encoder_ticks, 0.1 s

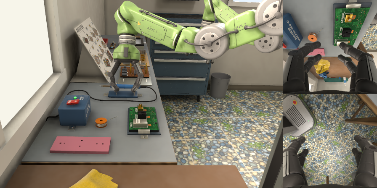R joints 25 -35 45 108 122 150 125, 336 -299 132, 9 2 -100, 86 -50 7, 118, tips 18 -67 147, 18 67 147, -18 67 147, -18 -67 147. L joints -9 6 41 58 93 153 138, 509 216 126, -13 37 -92, -93 -36 -1, 44, tips 18 30 146, 18 -30 147, -18 -30 147, -18 30 147. Torso joints 784. Base. Camera 189 892 453, 32 -85 -42, -93 -37 4
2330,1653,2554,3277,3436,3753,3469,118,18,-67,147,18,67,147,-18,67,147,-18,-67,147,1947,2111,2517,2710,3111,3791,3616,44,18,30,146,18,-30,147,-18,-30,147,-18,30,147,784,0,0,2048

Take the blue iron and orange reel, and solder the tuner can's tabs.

2214,1703,2545,3220,3422,3757,3475,101,18,-58,146,18,57,146,-18,57,146,-18,-56,146,1962,2122,2509,2695,3165,3736,3496,44,19,31,146,18,-30,146,-18,-29,147,-18,29,147,784,0,0,2048
